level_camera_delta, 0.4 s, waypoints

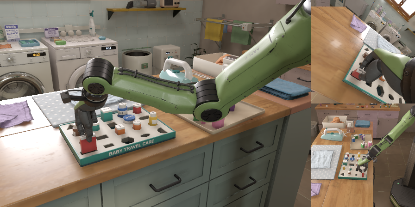R -189 391 677, 4 100 -5, -52 6 85, 10, tips 14 35 124, 24 59 125, 6 59 125, -10 43 56. Base. Camera 467, 1 39 92, 100 -2 0

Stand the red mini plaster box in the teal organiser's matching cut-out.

R500511500500501500490t502510497i499495499m500495498r500500500 B500500500
